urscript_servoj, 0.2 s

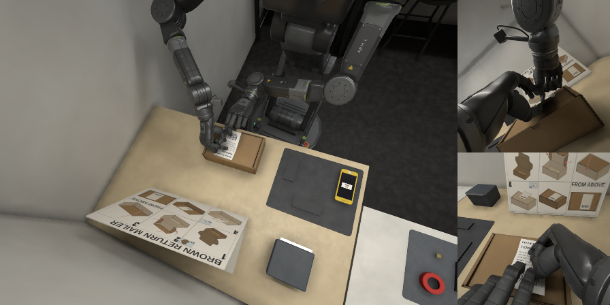R joints 67 36 -97 85 53 -24 79, 533 -61 878, -9 58 -81, 100 3 -9, 0, tips 21 44 80, 17 47 124, 6 44 74, -10 40 66, -22 38 60. L joints 38 4 -93 82 -52 -88 101, 472 -67 901, 80 6 -59, -59 -3 -80, 22, tips 15 -26 124, 23 -63 126, 6 -63 125, -10 -40 65, -22 -39 59. Torso joints 385. Base. Camera 764 217 1637, -27 -31 -91, -50 86 -14
servoj([1.1629, 0.6325, -1.6908, 1.4798, 0.9211, -0.4197, 1.3870]) # right
rq_move(255) # right
set_thumb([0.021, 0.044, 0.080]) # right
set_index([0.017, 0.047, 0.124]) # right
set_middle([0.006, 0.044, 0.074]) # right
set_ring([-0.010, 0.040, 0.066]) # right
set_little([-0.022, 0.038, 0.060]) # right
servoj([0.6670, 0.0712, -1.6187, 1.4309, -0.9104, -1.5405, 1.7565]) # left
rq_move(197) # left
set_thumb([0.015, -0.026, 0.124]) # left
set_index([0.023, -0.063, 0.126]) # left
set_middle([0.006, -0.063, 0.125]) # left
set_ring([-0.010, -0.040, 0.065]) # left
set_little([-0.022, -0.039, 0.059]) # left
set_torso([0.385])
set_base([0.000, 0.000, 0.0000])

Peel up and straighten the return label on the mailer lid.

servoj([1.1572, 0.6279, -1.6924, 1.4734, 0.9149, -0.4209, 1.3886]) # right
set_thumb([0.022, 0.044, 0.080]) # right
set_index([0.016, 0.055, 0.127]) # right
servoj([0.6672, 0.0713, -1.6178, 1.4319, -0.9085, -1.5401, 1.7543]) # left
rq_move(201) # left
set_thumb([0.014, -0.029, 0.125]) # left
set_index([0.024, -0.064, 0.126]) # left
set_ring([-0.010, -0.040, 0.066]) # left
